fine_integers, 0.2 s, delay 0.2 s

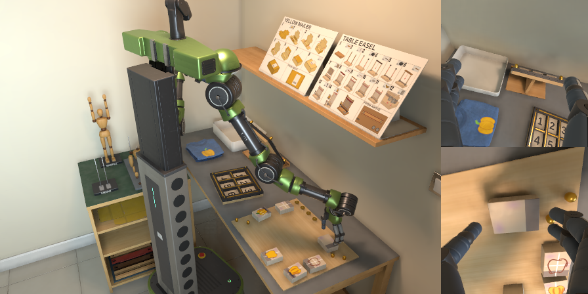R 356 -612 78, 0 0 -100, -33 -94 0, 86, tips 0 -52 146, 12 52 146, -12 51 147. L 474 322 518, 82 -18 -55, -14 -98 11, 126, tips 0 75 145, 12 -74 147, -12 -74 147. Base. Camera -790 -1274 1268, 54 67 -50, 77 -64 -3
35612,-61227,7772,-30949,5310,-33,8640,0,-5209,14567,1151,5151,14640,-1151,5130,14675,47404,32156,51790,26281,-1136,13945,12610,0,7517,14543,1152,-7408,14653,-1151,-7408,14653,0,0,0

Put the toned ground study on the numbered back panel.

35687,-61124,6924,-30941,5307,-26,8662,0,-5236,14564,1151,5161,14705,-1151,5109,14646,47423,32200,51681,26268,-1149,13959,12610,0,7519,14542,1152,-7410,14652,-1152,-7410,14652,11,1,1
